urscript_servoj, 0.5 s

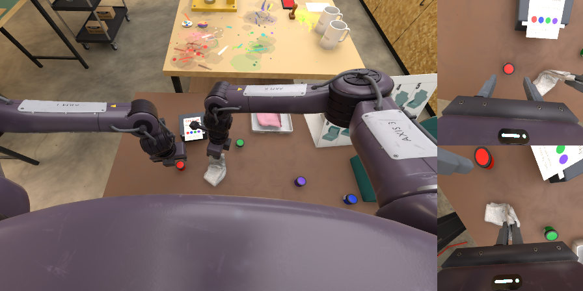R joints 77 8 -106 83 -71 -5 89, 399 24 99, -11 3 -99, 97 -23 -11, 7. L joints 78 51 -110 121 -63 -29 -15, 366 178 117, 15 -1 -99, 16 -99 4, 59. Torso joints 831. Base. Camera 119 4 741, 45 2 -89, 5 -100 0
servoj([1.3387, 0.1390, -1.8459, 1.4561, -1.2369, -0.0887, 1.5531]) # right
rq_move(239) # right
servoj([1.3660, 0.8877, -1.9250, 2.1055, -1.1001, -0.5029, -0.2701]) # left
rq_move(119) # left
set_torso([0.831])
set_base([0.000, 0.000, 0.0000])

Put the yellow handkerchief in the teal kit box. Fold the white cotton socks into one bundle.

servoj([1.2952, 0.1272, -1.8578, 1.5315, -1.2297, -0.2123, 1.7154]) # right
servoj([1.3683, 0.8973, -1.9461, 2.1007, -1.0708, -0.5210, -0.4220]) # left
set_base([0.000, 0.000, 0.0002])
